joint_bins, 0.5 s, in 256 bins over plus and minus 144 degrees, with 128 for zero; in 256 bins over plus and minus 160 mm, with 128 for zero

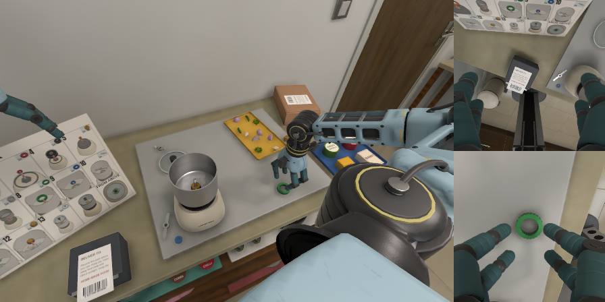R joints 85 112 -114 115 -101 63 21, 263 -507 75, 0 0 -100, -96 27 0, 35, tips 19 -28 131, 19 24 131, -19 26 131, -19 -26 132. L joints 111 -13 -105 22 -64 101 -56, 577 1 380, 0 0 -100, 0 -100 0, 112, tips 19 66 131, 19 -66 131, -19 -66 131, -19 66 131. Torso joints 817. Base. Head -46 46. Camera 109 -61 658, 48 -50 -72, -72 -69 0

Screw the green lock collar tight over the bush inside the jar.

128 126 125 126 127 125 128 31 128 134 125 128 117 125 128 114 125 128 141 125 128 128 128 128 128 128 128 255 128 128 128 128 128 128 128 128 128 128 128 128 128 128 128 128 128 128
